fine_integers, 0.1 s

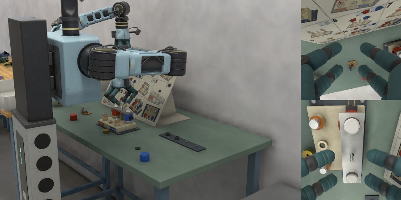R 282 66 866, -1 -1 -100, 99 13 -1, 35, tips 19 -25 110, 19 26 110, -19 26 110, -19 -26 110. L 403 284 1033, 0 0 -100, -17 -99 0, 24, tips 19 20 131, 19 -20 131, -19 -19 131, -19 19 131. Base. Camera -460 -1439 1354, 49 83 -27, 86 -51 -1
28242,6613,86620,-20669,-23634,146,3496,1855,-2534,10960,1857,2582,11011,-1857,2554,10981,-1857,-2589,11025,40274,28404,103261,31277,-2689,8,2369,1857,1985,13103,1857,-2004,13124,-1857,-1946,13124,-1857,1915,13125,0,0,0

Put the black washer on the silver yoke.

28354,6613,86545,-20676,-23640,131,3510,1854,-2572,10967,1857,2614,10945,-1857,2526,10934,-1857,-2554,10964,40373,28408,103223,31284,-2689,26,2391,1857,1999,13179,1857,-2001,13118,-1857,-1911,13139,-1857,1948,13134,-1939,2,-1
